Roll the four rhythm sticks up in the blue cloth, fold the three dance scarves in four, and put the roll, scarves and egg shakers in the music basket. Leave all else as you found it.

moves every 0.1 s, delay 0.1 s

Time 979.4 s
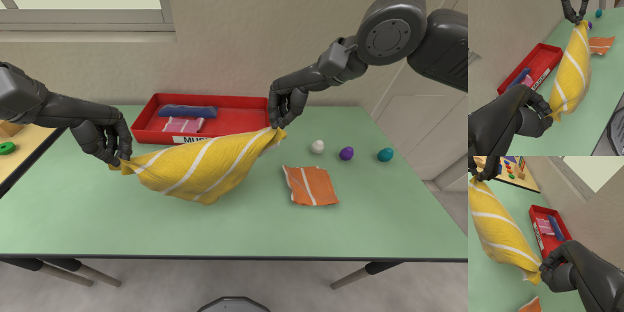C547 R527568336494600494429500571000t513545622i522556626m504552625r487549622l473551609e614536284 L447568310503599487456490411000t515458623i521444625m504444626r487450622l473448610e371533251 E500540

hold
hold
R500501504500501500500 L499500508500501500500
R500500508 L497500516501503500500e503496505
R499500513500502500500 L496500524501505500500e504495508
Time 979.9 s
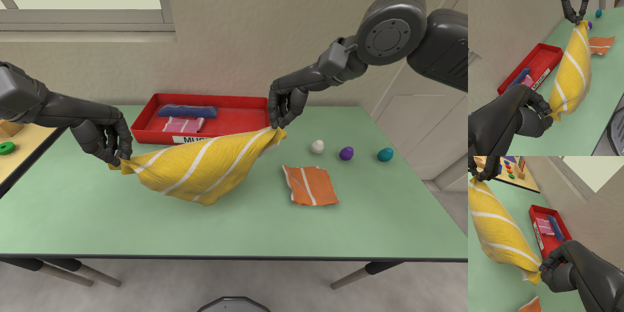C547 R527568337494600494430500571000t513545622i522556626m504552625r487549622l473551609e613536285 L447568312503599487455490411000t515458623i521444625m504444626r487450622l473448610e371532253 E500540

R499500515500502500500 L496499528502506500500e506494511
R499500517501503500500 L495500532502506499500
R499500518501503500500 L495500533503507499500
R498500518 L495500533503507499500
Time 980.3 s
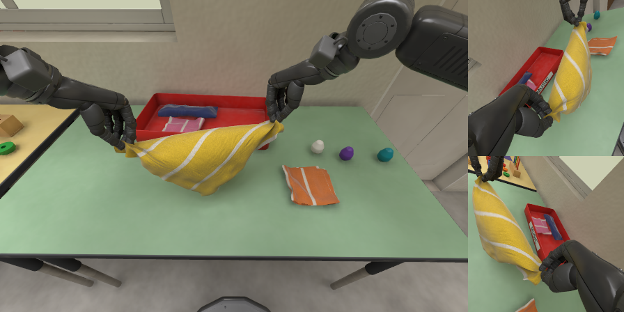C547 R526568343494600494432500573000t513545622i522556626m504552625r487549622l473551609e610536287 L445568324503599489448492415000t515458623i521444625m504444626r487450622l473448610e374530258 E500540

R499500518500502499500 L496500532503507499500
R499500518501503499500e490495506 L496500531502507499500
R499500518501503500500 L496500530502507499500
R498500518501502500500 L496500530502505500500e511496517
